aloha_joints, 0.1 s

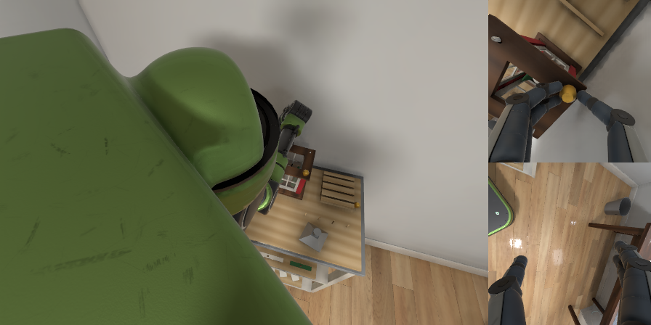R joints 21 -21 111 0 -105 0, 339 -316 111, 40 -15 -90, 85 -31 43, 126, tips 0 -75 146, 12 74 147, -12 74 147. L joints 41 22 79 -24 -72 -139, 484 622 212, 0 -5 -100, 16 99 -5, 22, tips 0 20 145, 12 -19 146, -12 -19 147. Torso joints 842. Base. Head 68 55. Camera 59 68 998, 22 54 -82, 93 -38 0
[0.716, 0.387, 1.374, -0.417, -1.256, -2.418, 0.17, 0.000, 0.020, 0.145, 0.012, -0.019, 0.146, -0.012, -0.019, 0.147, 0.358, -0.363, 1.935, 0.000, -1.828, -0.007, 1.00, 0.000, -0.075, 0.146, 0.012, 0.074, 0.147, -0.012, 0.074, 0.147, 0.842, 0.000, 0.000, 0.000, 1.181, 0.952]

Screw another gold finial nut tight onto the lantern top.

[0.678, 0.485, 1.222, -0.649, -1.592, -1.753, 0.19, 0.000, 0.022, 0.145, 0.012, -0.021, 0.146, -0.012, -0.020, 0.147, 0.358, -0.364, 1.936, 0.000, -1.828, -0.007, 1.00, 0.000, -0.075, 0.146, 0.012, 0.074, 0.147, -0.012, 0.074, 0.147, 0.842, 0.000, 0.000, 0.000, 1.181, 0.952]
